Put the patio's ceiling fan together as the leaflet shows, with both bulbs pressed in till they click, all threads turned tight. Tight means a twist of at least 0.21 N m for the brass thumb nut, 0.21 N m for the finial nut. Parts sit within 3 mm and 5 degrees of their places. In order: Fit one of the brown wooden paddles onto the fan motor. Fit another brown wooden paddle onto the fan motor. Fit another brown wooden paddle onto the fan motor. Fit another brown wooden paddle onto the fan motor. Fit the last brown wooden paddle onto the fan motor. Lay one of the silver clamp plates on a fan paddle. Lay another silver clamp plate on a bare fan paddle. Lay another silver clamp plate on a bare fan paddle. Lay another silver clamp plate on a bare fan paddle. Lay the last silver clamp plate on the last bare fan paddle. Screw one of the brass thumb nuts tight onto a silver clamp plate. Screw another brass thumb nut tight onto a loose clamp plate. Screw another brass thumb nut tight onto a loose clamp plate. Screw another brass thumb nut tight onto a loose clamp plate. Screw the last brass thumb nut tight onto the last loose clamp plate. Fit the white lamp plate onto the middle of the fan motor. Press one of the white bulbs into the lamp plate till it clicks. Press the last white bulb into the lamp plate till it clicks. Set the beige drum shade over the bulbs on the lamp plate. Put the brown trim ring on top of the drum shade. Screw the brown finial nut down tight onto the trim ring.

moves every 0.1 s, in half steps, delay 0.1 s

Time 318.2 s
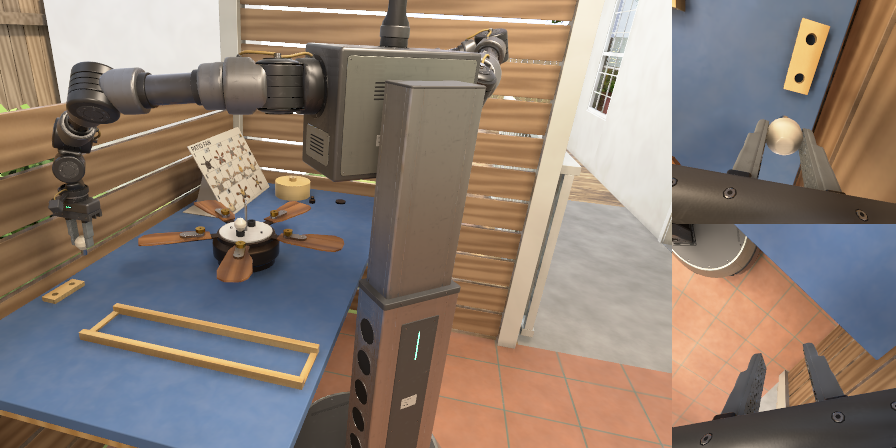C524 R570601635500600500437500577040e626510629 L339645526500600500403500525032e377541490

L580452591
L592468583
L599478578
L608490573
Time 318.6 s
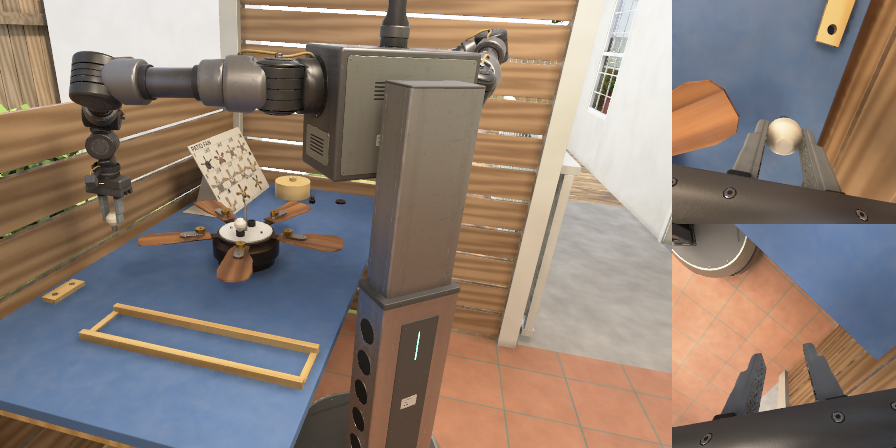C524 R570601635500600500437500577040e626510629 L356635545500600500403500525032e377536496

L611496570
L614502567500502500500
L613504565
L617504563e515498573
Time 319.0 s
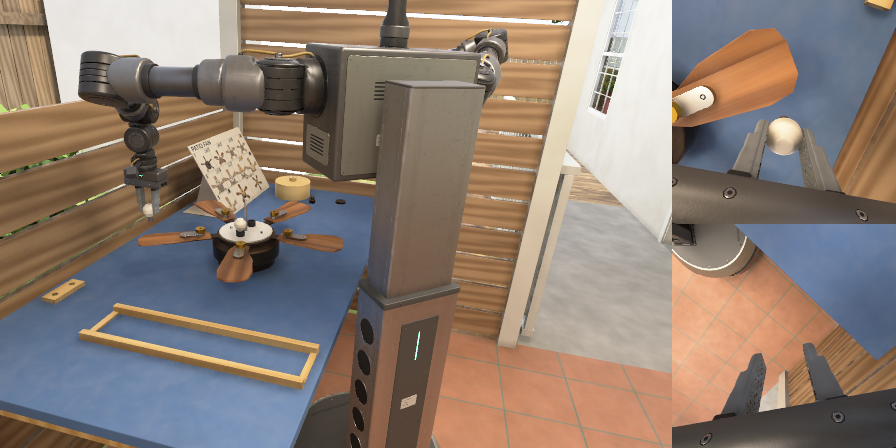C524 R570601635500600500437500577040e626510629 L375634556499600500403500525032e377537503

L618502559
L619502552
L625502544
L627502532
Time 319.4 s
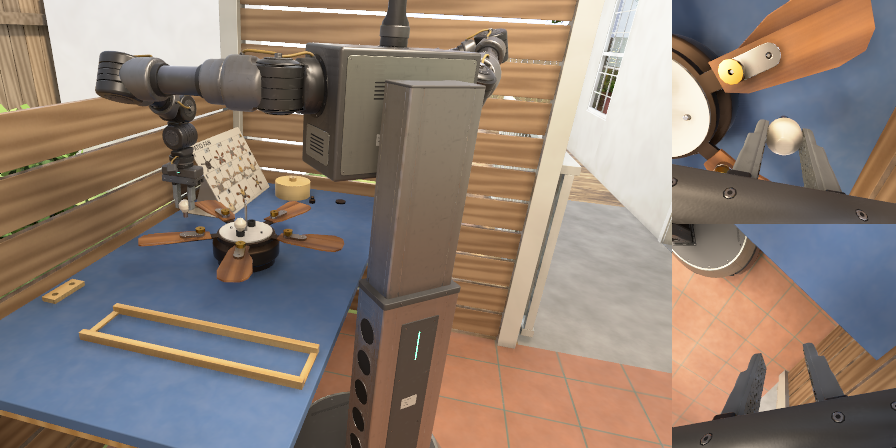C524 R570601635500600500437500577040e626510629 L397634568499600500403499526032e381537517

L628502522
L621502513
L613502510e537508570
L590502505e533502559
